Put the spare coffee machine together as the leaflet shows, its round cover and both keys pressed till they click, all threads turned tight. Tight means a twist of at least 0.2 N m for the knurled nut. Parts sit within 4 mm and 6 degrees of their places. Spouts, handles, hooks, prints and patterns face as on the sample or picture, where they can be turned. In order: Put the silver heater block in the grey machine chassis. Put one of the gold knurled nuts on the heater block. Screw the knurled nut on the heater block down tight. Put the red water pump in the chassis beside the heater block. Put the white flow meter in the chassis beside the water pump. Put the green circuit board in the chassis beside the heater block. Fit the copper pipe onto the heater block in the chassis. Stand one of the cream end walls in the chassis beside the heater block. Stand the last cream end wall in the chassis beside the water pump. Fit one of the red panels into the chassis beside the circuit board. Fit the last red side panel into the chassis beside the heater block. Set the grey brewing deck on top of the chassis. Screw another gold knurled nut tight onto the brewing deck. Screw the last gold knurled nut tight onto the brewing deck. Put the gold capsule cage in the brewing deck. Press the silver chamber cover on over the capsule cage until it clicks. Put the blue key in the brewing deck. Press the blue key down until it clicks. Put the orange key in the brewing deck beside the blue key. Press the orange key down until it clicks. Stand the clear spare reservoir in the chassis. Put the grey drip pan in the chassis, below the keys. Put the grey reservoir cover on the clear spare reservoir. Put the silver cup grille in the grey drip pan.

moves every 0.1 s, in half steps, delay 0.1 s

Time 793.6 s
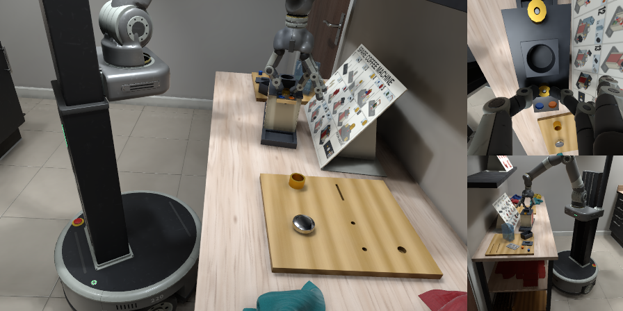C534 R551595487504600499596496472017t500477674i530607671m500517677r470598675e471480529

hold
hold
R500502500499518498500e503508519
R500502500499528498500
R500502500500520500500
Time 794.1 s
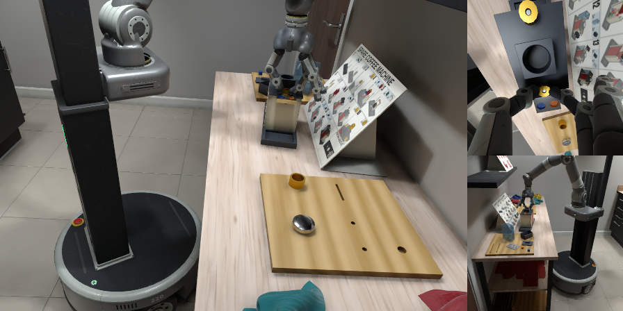C534 R551595487504600498593495463017t500477674i530603673m500518677r470597676e471480531

hold
hold
Rt500517493i500503499m500472487
Rt500499500i500501500m500499500
Rt500498500m500501500
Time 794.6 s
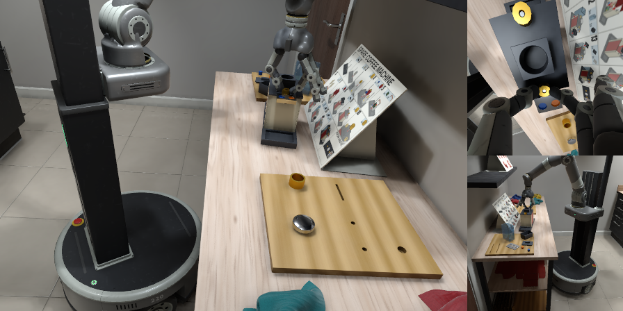C534 R551595487504600498591495459018t500477675i530604673m500518678r470597676e472481532

Rt500498500m500502500
Rt500497500m500503500
Rt500496500i500502499m500503499r500502499
Ri500503498m500505499r500503498
Rt500496501m500503500
